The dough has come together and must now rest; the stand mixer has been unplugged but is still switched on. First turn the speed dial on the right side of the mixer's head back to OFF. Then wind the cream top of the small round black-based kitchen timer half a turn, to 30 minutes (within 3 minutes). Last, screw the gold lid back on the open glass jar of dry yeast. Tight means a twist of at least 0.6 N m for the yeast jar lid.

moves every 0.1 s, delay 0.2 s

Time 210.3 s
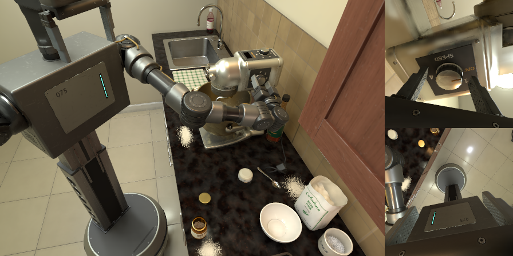C543 R443559378500600500445500417110e395522339 L570638473490485598415450484070e501628411

L505496469507502498500
L510481461518505496500
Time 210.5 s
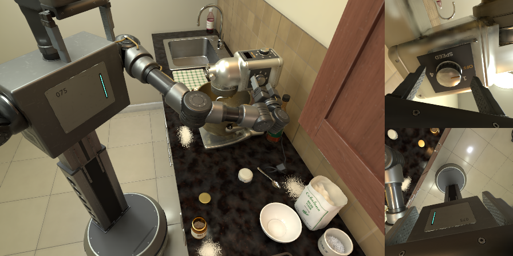C543 R443559378500600500445500417110e395522339 L570639468490485598414451484084e501628411

L510470452529508494500
L507466442535511491500e502528516
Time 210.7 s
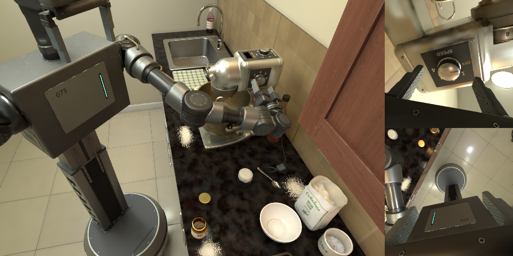C543 R443559378500600500445500417110e395522339 L572637461492477597413455482084e501631412

L500468435538513489500
L494471431539514487500
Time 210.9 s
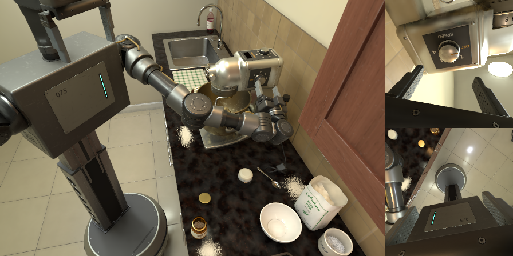C543 R443559378500600500445500417110e395522339 L574632454495463593411461479084e502636415

L488477431539515486500
L483481433538515485500e496527513
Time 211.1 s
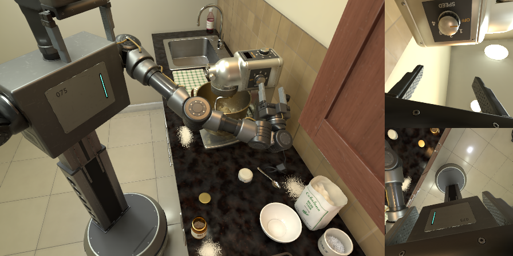C543 R443559378500600500445500417110e395522339 L573625438500437578405476480084e502641418

L479485435538516484500e494530514
L476489437537517483500e496527517
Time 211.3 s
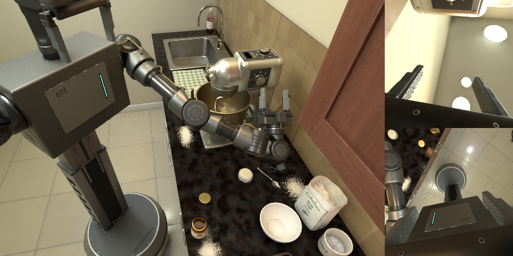C543 R443559378500600500445500417110e395522339 L571621426500420560402489485084e501645420

L475492440537518482500e500521518
L475495444537519482500e504515520
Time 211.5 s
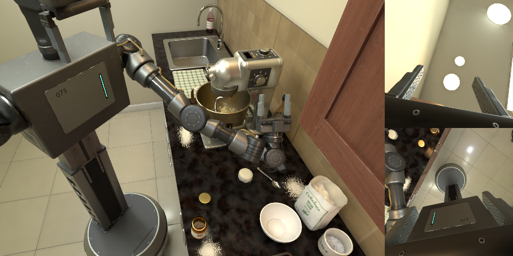C543 R443559378500600500445500417110e395522339 L568619417497411546400499492084e500650423

L476497448538519482500e508510521
L477498452538519482500
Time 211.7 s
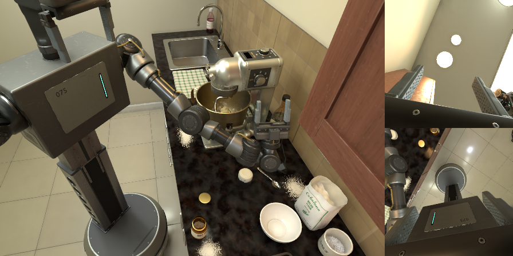C543 R443559378500600500445500417110e395522339 L563618406491404525401511505084e501653426

L478498455538519482500
L480498457537519483500
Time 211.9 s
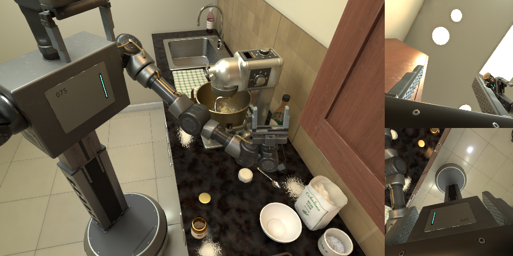C543 R443559378500600500445500417110e395522339 L559617396482402503404518521084e503654430

L482499459538518484500
L485500461539516485500
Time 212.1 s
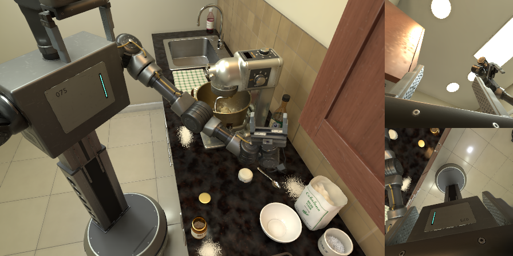C543 R443559378500600500445500417110e395522339 L555617388470406483410522537084e506653434

L487503462540515486500
L490506463541513487500e521466512
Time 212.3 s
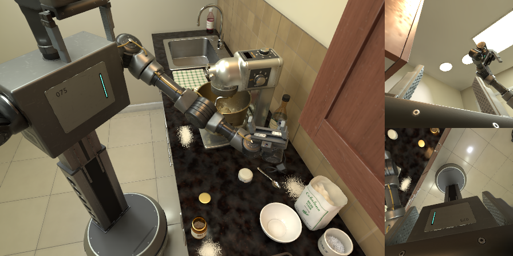C543 R443559378500600500445500417110e395522339 L551617381458416466417520552084e510650438

L492510465542511489500e520464509
L495514467543508490500e518463508
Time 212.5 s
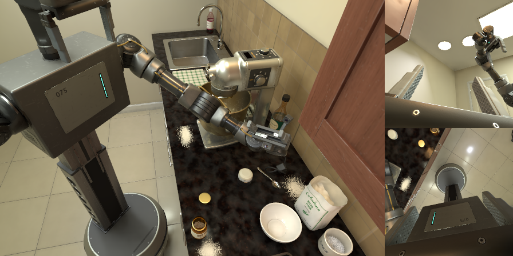C543 R443559378500600500445500417110e395522339 L549618372446434448426509566084e514644440

L499520470544504492500e516464509
L503526474544501493500
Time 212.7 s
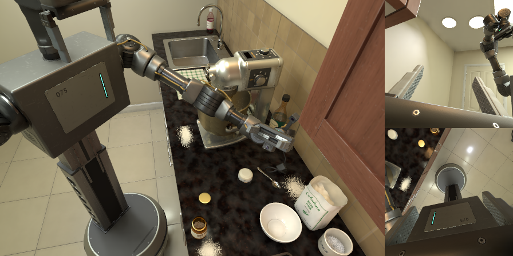C543 R443559378500600500445500417110e395522339 L548621366438453436430495571084e517637442

L506533480544498495500
L510539486544495496500
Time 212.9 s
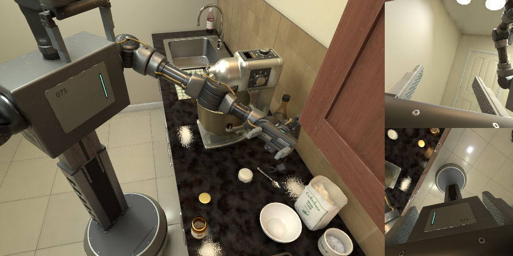C543 R443559378500600500445500417110e395522339 L548624362436470429431482570084e520631443

L514545494544491497500
L518550501543488497500
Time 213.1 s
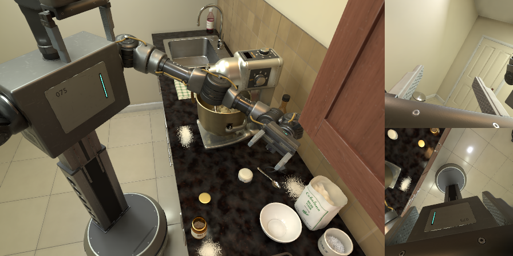C543 R443559378500600500445500417110e395522339 L549632358437498422429462559084e522625445

L520555510542485498500
L521557519541482498500
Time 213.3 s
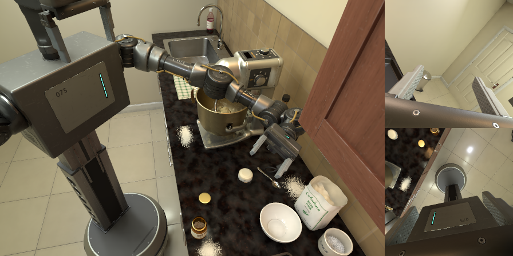C543 R443559378500600500445500417110e395522339 L552639357441515421426451546084e524618448

L522558528541479498500
L522559536540477498500
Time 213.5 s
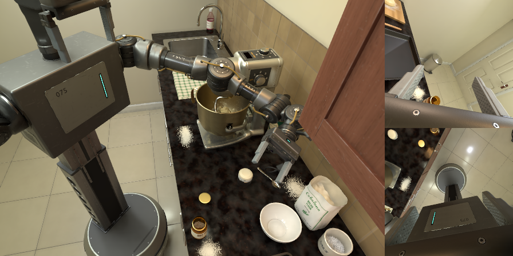C543 R443559378500600500445500417110e395522339 L555649359449537422422443524084e525611451

L520559543539476498500
L516558549538475498500e499474502
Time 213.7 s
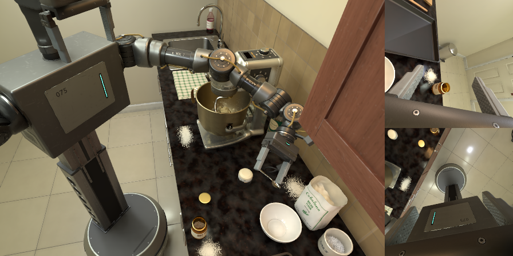C543 R443559378500600500445500417110e395522339 L560663366462561430420441491084e526603453

L510555554538474497500e499484501
L503553558538473497500e499494498
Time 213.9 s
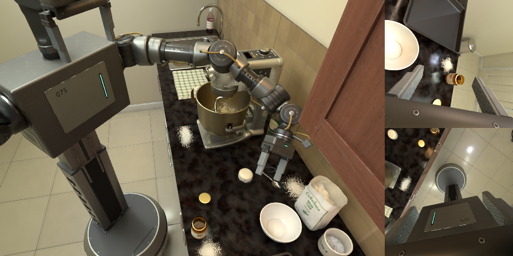C543 R443559378500600500445500417110e395522339 L563671373471573439422445471084e526598453

L496549560537473496500e500502498
L488543556534474495500e502509500
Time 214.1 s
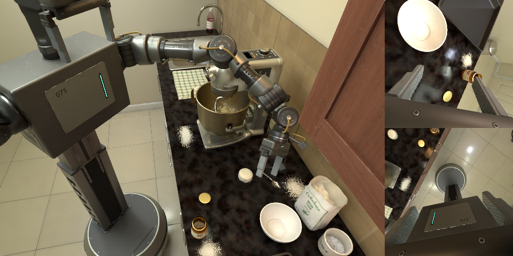C543 R443559378500600500445500417110e395522339 L565684386484589458431459440084e526597454

L482536549530477494500e501516499
L480528538524481494500e501517499
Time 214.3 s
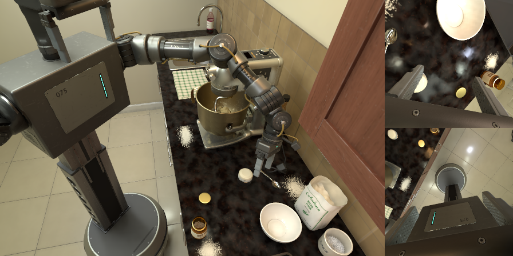C543 R443559378500600500445500417110e395522339 L564692397492597476442476422084e526598454

L484517524516487496500e500515498
L490508511508493498500e500507498
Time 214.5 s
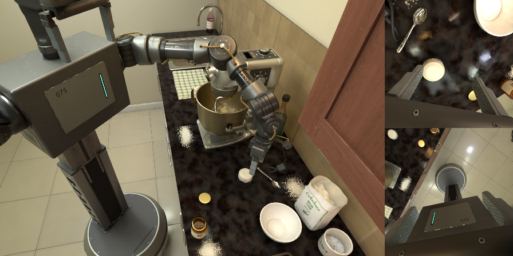C543 R443559378500600500445500417110e395522339 L561697404497599489451489414084e526601454

Le500502498
hold
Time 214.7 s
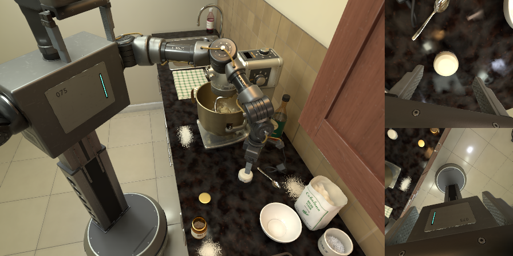C543 R443559378500600500445500417110e395522339 L558700408501600499458500409084e526603454

hold
hold
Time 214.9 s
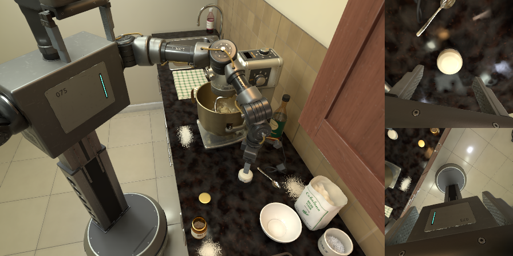C543 R443558378500600500445500417110e395522339 L558700408501600500458500409084e526603454

hold
L499500499
hold
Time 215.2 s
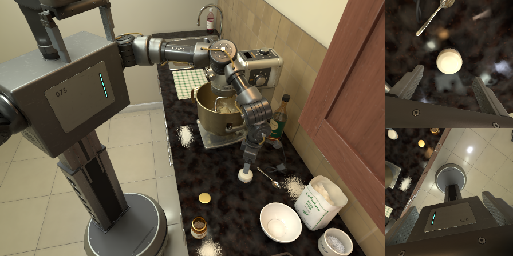C543 R443559378500600500445500417110e395522339 L558700408500600500458500409084e526603454

L499500499
hold
hold
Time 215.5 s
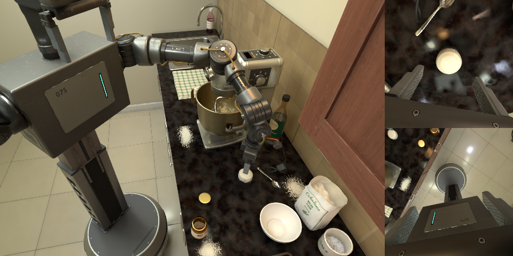C543 R443559378500600500445500417110e395522339 L557700408500600500458500409084e526603454

L500510500e500510499
L500521500e500522498
Re500501499 L499533500
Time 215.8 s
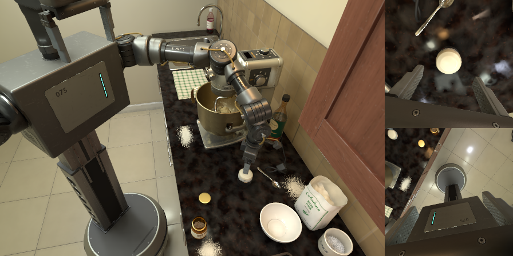C543 R443559378500600500445500417110e395522339 L557701408500600499458500409084e526604454

L500537500501500500500
L500537500
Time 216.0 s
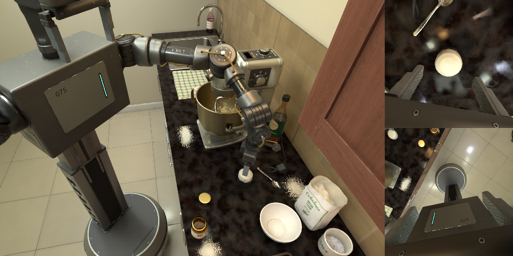C543 R443558378500600500444500417110e395521339 L557707408500600500458500409084e526609453

L500530500
L499523500
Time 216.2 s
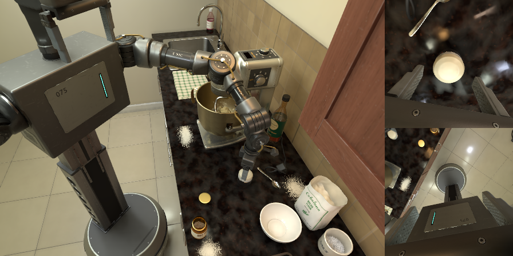C543 R443559378500600500445500417110e395522339 L557714408500600500458500409084e525615451

L499516500
L500509500
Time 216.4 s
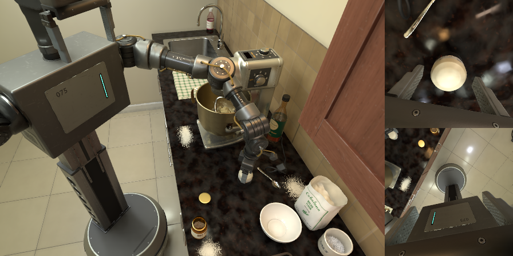C543 R443559378500600500445500417110e395522339 L557720408500600501458500409084e524618450

L500504500
hold
